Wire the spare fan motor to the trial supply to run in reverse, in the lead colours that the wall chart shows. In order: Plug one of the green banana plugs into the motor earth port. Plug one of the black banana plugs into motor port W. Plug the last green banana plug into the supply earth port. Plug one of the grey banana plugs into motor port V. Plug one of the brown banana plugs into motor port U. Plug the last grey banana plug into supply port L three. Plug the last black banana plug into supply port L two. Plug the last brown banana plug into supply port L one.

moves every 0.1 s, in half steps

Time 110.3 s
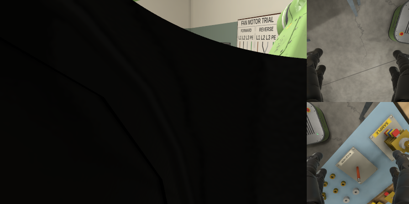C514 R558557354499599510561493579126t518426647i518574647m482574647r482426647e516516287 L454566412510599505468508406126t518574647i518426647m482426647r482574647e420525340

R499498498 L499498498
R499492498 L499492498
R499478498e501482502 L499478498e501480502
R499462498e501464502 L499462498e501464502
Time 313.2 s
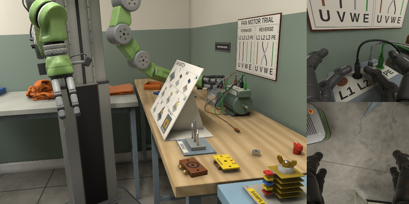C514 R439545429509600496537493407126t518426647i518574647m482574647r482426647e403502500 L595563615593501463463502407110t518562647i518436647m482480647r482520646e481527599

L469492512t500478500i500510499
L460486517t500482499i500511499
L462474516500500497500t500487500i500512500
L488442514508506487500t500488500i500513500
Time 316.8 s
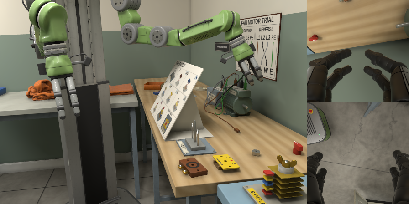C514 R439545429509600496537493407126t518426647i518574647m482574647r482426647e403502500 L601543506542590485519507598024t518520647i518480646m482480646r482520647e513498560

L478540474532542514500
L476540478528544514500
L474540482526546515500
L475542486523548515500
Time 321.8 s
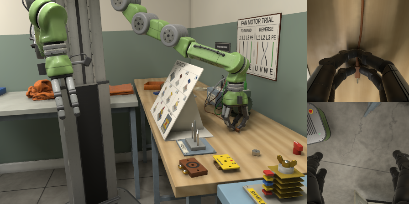C514 R439545429509600496537493407126t518426647i518574647m482574647r482426647e403502500 L582589503500600500599500513000t518502646i518494646m482489645r482510645e525497548

L497464502
L497456502
L495468504
hold
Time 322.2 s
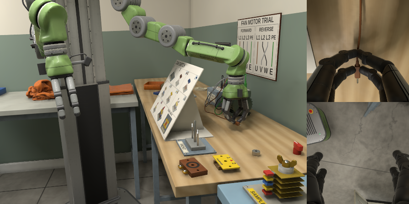C514 R439545429509599496537493407126t518426647i518574647m482574647r482426647e403502500 L581583503501600500599499513000t518502646i518494646m482489645r482510645e522498549

hold
hold
L496482505493494508500
L491464514485486513500
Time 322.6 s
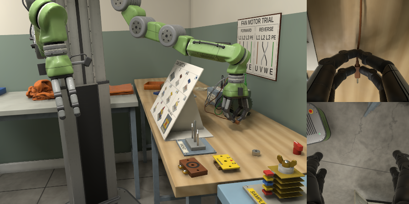C514 R439545429509600496537493407126t518426647i518574647m482574647r482426647e403502500 L581581504497600497599503516000t518502646i518494646m482489645r482510645e523498550

L486446525475476521500
L482436533470470527500
L484430539468468534500
L484434542470468537500e511494552
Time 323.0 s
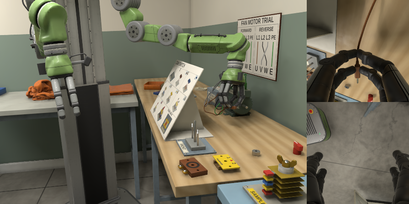C514 R439545429509599496537493407126t518426647i518574647m482574647r482426647e403502500 L578567510481595473590527534000t518502646i518494646m482489645r482510645e522497561

L485438543471466539500
L486442545474466539500e511498549
Re500502497 L488442548476468542500e513494548
Re500504497 L488444551478468544500e513496545
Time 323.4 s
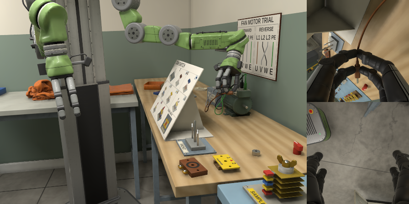C514 R439545429509600496537493407126t518426647i518574647m482574647r482426647e403502500 L575555518466580451569557545000t518502646i518494646m482489645r482510645e522497572

L487448554479468543500
L489452555480468544500e506500545
L490452557482468546500e505506544
Re502502496 L491454559484468546500e504504542
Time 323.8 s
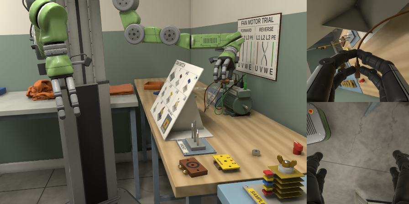C514 R439545429509600496537493407126t518426647i518574647m482574647r482426647e403503500 L573546528459563434540578548000t518502646i518494646m482489645r482510645e523497582

Re502502496 L492456560486468545500e501498542
L491460562487470547500
L493460562487470547500e497498540
L495464564487470547500e491508539
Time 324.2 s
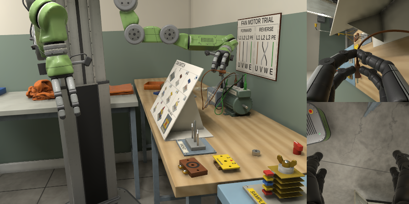C514 R439545429509600496537493407126t518426647i518574647m482574647r482426647e403503499 L572535542460539417496590544000t518502646i518494646m482489645r482510645e521496591

Re502502499 L496466565490470547500e488508538
Re502502499 L497466567490470547500e484502536
L497472567492468546500
L498474568492468546500e475510533
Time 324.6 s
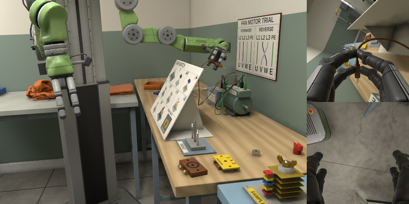C514 R440545429509600496537493407126t518426647i518574647m482574647r482426647e404504499 L572528556471521407457584532000t518502646i518494646m482489645r482510645e518497599

L501476569493468545500e471520531
Re500488500 L501480569493468545500e469526528
L504482569492466543500e465522526
L503486572494464542500
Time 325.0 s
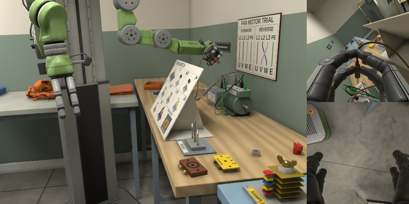C514 R439545429509600496537493407126t518426647i518574647m482574647r482426647e403503500 L574524569487510401429569516000t518502646i518494646m482489645r482510645e511501605

L505492571494462542500
L508492571494460539500
L508498571493460538500
L509502570493458535500
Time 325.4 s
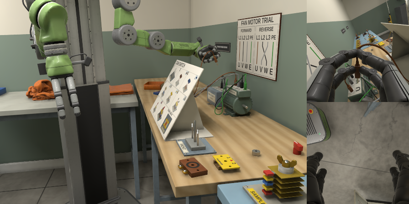C514 R439545429509600496537493407126t518426647i518574647m482574647r482426647e403503500 L577523586517506402410542487000t518502646i518494646m482489645r482510645e502503609

L512510571492456533500
L515514571492454530500
L515520568492452526500
L516526565492450523500
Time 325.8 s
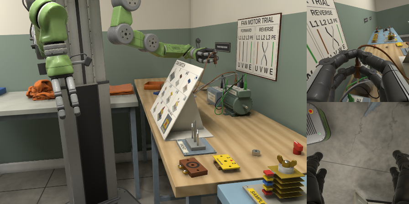C514 R439545429509600496537493407126t518426647i518574647m482574647r482426647e403503500 L581527601548507413414521454000t518502646i518494646m482489645r482510645e493506609

L518534561490448520500
L521540559489446515500
L523550555490444510500
L526558553489444505500
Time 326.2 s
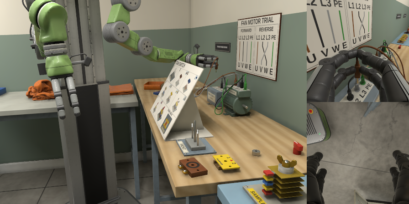C514 R439545429509600496537493407126t518426647i518574647m482574647r482426647e403503499 L587537614577507437436508423000t518502646i518494646m482489645r482510645e485510605

L529572546487444502500
L531578539486446498500
L526572528489456495500
L520558517494468495500
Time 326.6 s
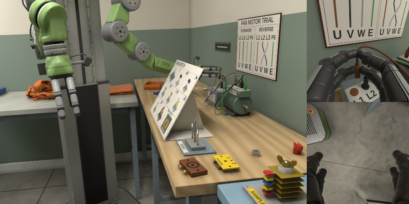C514 R439545429509600496537493407126t518426647i518574647m482574647r482426647e403503499 L594551622594502466465501406000t518502646i518494646m482489645r482510645e481516600

L510534507496482498500
L503512500499492498500
hold
hold
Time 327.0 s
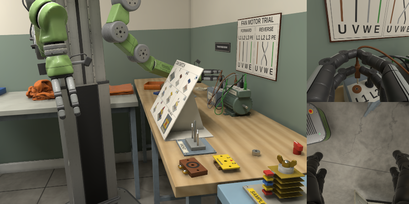C514 R439545429509600496537493407126t518426647i518574647m482574647r482426647e403503500 L595555623596500471471500404000t518502646i518494646m482489645r482510645e481518599

hold
hold
hold
L494502502
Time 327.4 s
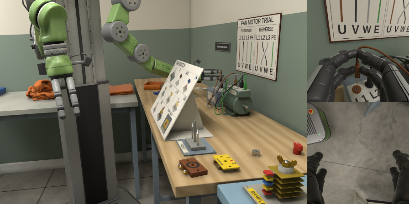C514 R439545429509600496537493407126t518426647i518574647m482574647r482426647e403503500 L595554623596500471471500404000t518502646i518494646m482489645r482510645e481518599

L491506504502500499500
L488508504503500498500
L489508505
L495508504502500499500
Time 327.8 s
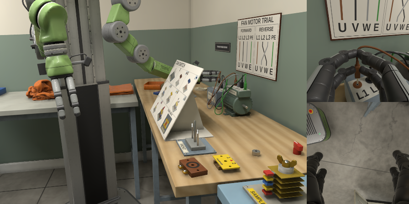C514 R439545429509600496537493407126t518426647i518574647m482574647r482426647e403503500 L593556624596500471471502404000t518502646i518494646m482489645r482510645e481519599

L502508499
L506506498
L506506498
L504506499
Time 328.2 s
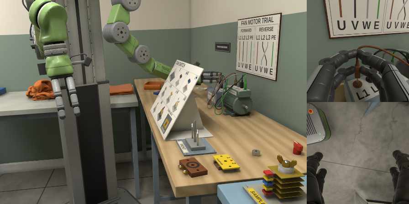C514 R439545429509600496537493407126t518426647i518574647m482574647r482426647e403503500 L594558623596500471471503404000t518502646i518494646m482489645r482510645e482520600

L502504499
L498506501
L494508502
L494512502
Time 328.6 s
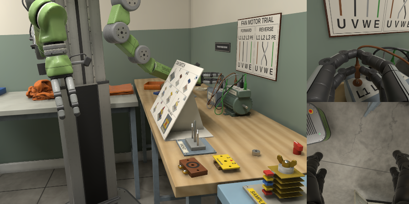C514 R439545429509599496537493407126t518426647i518574647m482574647r482426647e403503500 L594559623596500471471503404000t518502646i518494646m482489645r482510645e482520600

L497510502
L498508501
hold
hold
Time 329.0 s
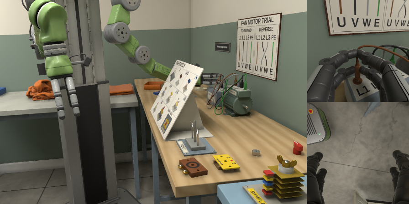C514 R439545429509599496537493407126t518426647i518574647m482574647r482426647e404503499 L594560623596500471471503404000t518502646i518494646m482489645r482510645e482521601

Re500502500 L498510501e506496505
L498520501
L500524500
L500532500
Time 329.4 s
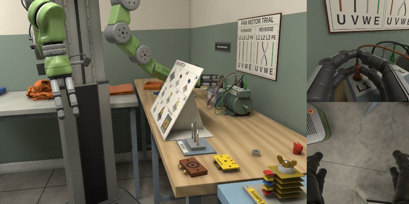C514 R439545429509599496537493407126t518426647i518574647m482574647r482426647e404503499 L594562623596499471471503404000t518502646i518494646m482489645r482510645e484521602

L503532500
L502536499
L503540498m500547461
L503540498
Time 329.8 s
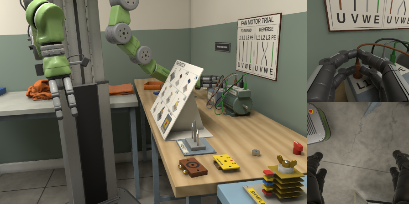C514 R438545429510599496537493407126t518426647i518574647m482574647r482426647e404503499 L594564624596498471471504404000t519502646i518494646m482490644r482510645e485522603

hold
hold
L502516499
L502502499
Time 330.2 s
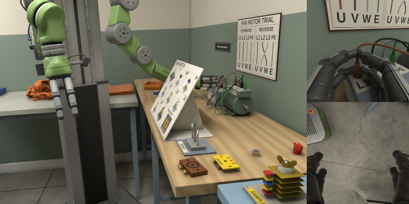C514 R439545429510599496537493407126t518426647i518574647m482574647r482426647e404503499 L594564624596499471471503404000t519502646i518494646m482490645r482510645e485522603

L502500499
hold
hold
hold
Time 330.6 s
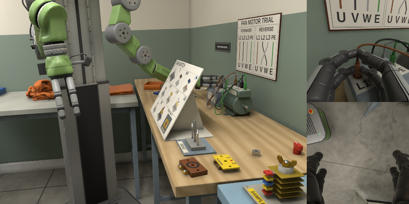C514 R439545429509600496537493407126t518426647i518574647m482574647r482426647e404503499 L594564623596500471471503404000t519502646i518494646m482490645r482510645e484521602

Lt500491492i500519488m500515491r500484491
Lt500523502i500486502m500491498r500509498
Lt500538507i500477506m500491498r500509498
Lt500538505i500477506m500490497r500510497
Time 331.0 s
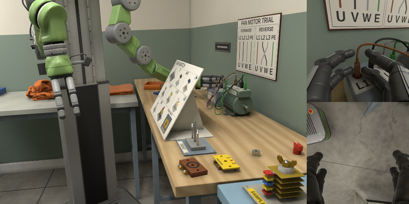C514 R439545429509600496537493407126t518426647i518574647m482574647r482426647e404503499 L594564623596500471471502404032t519529651i518481649m482483643r482516643e484521602

Lt500538500i500476504m500489501r500510501
Lt500532495i500476501m500496503r500504503
Li500477500m500501504r500500504
Li500478498m500504503
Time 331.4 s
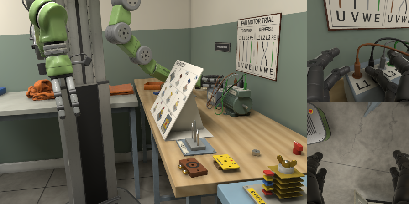C514 R439545429509600496537493407126t518426647i518574647m482574647r482426647e403503499 L594564623596500471471502404095t519565648i518454652m482478645r482522646e484521602

Li500481496r500497501
Li500483495
hold
Li500494498
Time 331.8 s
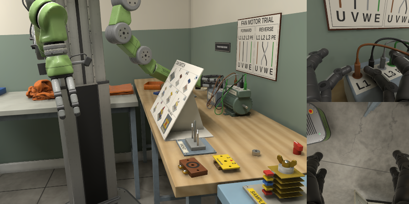C514 R439545429509600496537493407126t518426647i518574647m482574647r482426647e404503499 L594564623596500471471502404115t519567647i518435647m482480646r482520646e484521602

L496498501t500491499i500501499m500482500r500518500
L484494505t500482499i500508500
L470488510t500479499i500512500
L461478514t500482500i500512500
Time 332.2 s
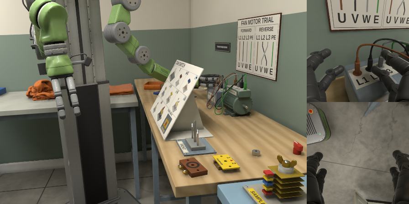C514 R439545429509600496537493407126t518426647i518574647m482574647r482426647e403503499 L590562625596500471471502404088t519548646i518444647m482464647r482536647e482521601

L461470514500502503500t500488500i500512500
L475458506496512515500t500495500i500512500
L493450500492520530500t500497500i500512500
L502446503491526539500t500497500i500503500m500504500r500496500
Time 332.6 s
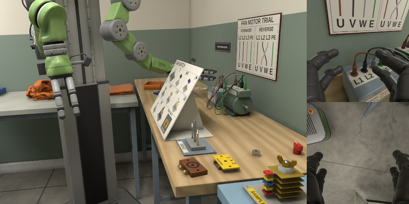C514 R439545429509600496537493407126t518426647i518574647m482574647r482426647e404503499 L586554625592513462462494408066t519539647i518458647m482462646r482538646e478516599

L505450506492528543500t500489499i500511500m500515498r500485498
L507454512494528546500t500499500i500504500m500499500r500501500
L505460516498528548500
L504464522501530549500
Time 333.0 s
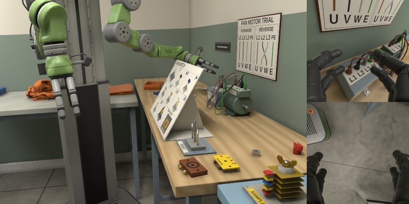C514 R439545429509600496537493407126t518426647i518574647m482574647r482426647e404503499 L587546627573539444449477417058t519537646i518462647m482464646r482536646e486506607

L505468526506528548500
L504474536514524547500e566458553
Re500496500 L502480543525516544500e558468542
L501488552536502536500
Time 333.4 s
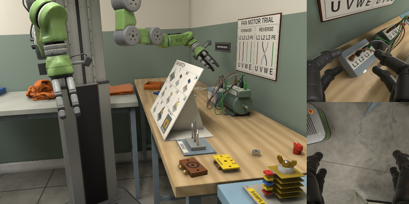C514 R440545429509600496537493407126t518426647i518574647m482574647r482426647e404503499 L587542635547567442447469421059t519537647i518462647m482462646r482538646e500497619

L499494556542490524500
L495502551544478512500
L493504545542470504500
L495504534533470498500
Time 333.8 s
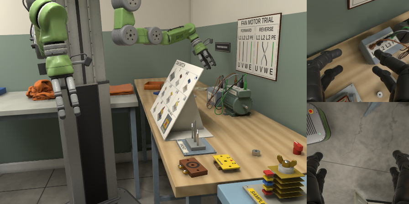C514 R439545429509600496537493407126t518426647i518574647m482574647r482426647e403503499 L587543646548584473463491407059t519537647i518462647m482462646r482538646e498497615

L497504522524478495500
L499502513512488496500
hold
hold
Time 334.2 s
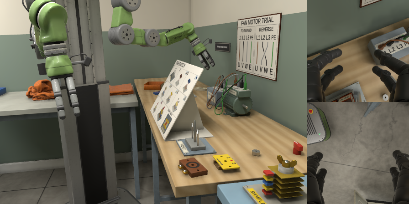C514 R439545429509600496537493407126t518426647i518574647m482574647r482426647e403503500 L587544649551584484471499404059t519537647i518462647m482462646r482538646e495499611

hold
hold
L494498499502500499500
hold
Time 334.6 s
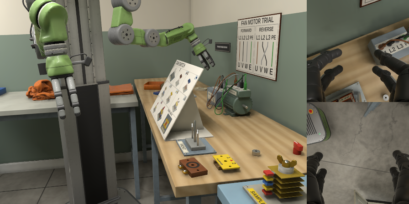C514 R439545429509600496537493407126t518426647i518574647m482574647r482426647e403503500 L587544649551584484471500404059t519537647i518462647m482462646r482538646e495500611

L497498500500500500500
hold
hold
hold
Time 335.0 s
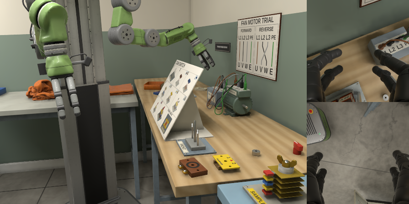C514 R439545429509600496537493407126t518426647i518574647m482574647r482426647e403503500 L587544649551584484471500404059t519537647i518462647m482462646r482538646e495499611

hold
hold
hold
hold
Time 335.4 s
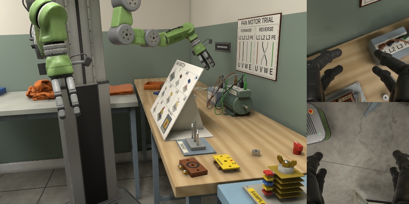C514 R439545429509600496537493407126t518426647i518574647m482574647r482426647e403503500 L587544649551584484471500404059t519537647i518462647m482462646r482538646e495499611

hold
hold
hold
hold
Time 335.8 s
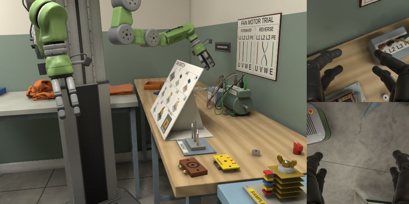C514 R439545429509600496537493407126t518426647i518574647m482574647r482426647e403503500 L587544649551584484471500404059t519537647i518462647m482462646r482538646e495499611

done
